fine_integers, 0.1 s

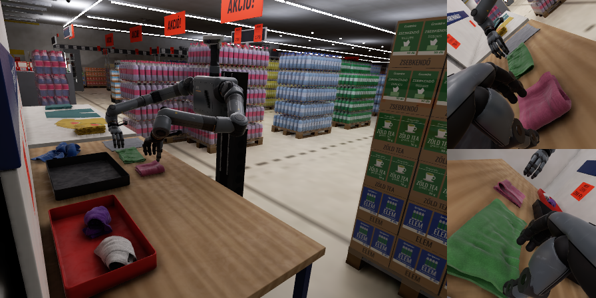R 576 -265 50, 3 30 -95, 11 95 30, 60, tips 17 9 124, 27 85 125, 6 85 125, -16 85 121. L 537 212 118, -1 -17 -99, 0 99 -17, 55, tips 17 -11 123, 27 -82 125, 6 -83 125, -16 -83 121. Base. Camera 1008 1384 537, -58 -76 -29, -80 60 4
57570,-26534,4959,1729,30842,4686,5977,1662,863,12367,2701,8476,12487,560,8505,12473,-1601,8514,12109,53694,21166,11846,-66,-31209,2666,5461,1672,-1122,12350,2675,-8198,12460,560,-8266,12465,-1578,-8253,12076,0,0,0

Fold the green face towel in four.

57039,-26557,5226,1744,30970,4141,5961,1656,902,12366,2728,8401,12489,560,8524,12476,-1648,8528,12111,53682,21171,11850,-66,-31211,2666,5457,1681,-1096,12349,2661,-8142,12461,560,-8286,12468,-1571,-8275,12078,-2,0,0
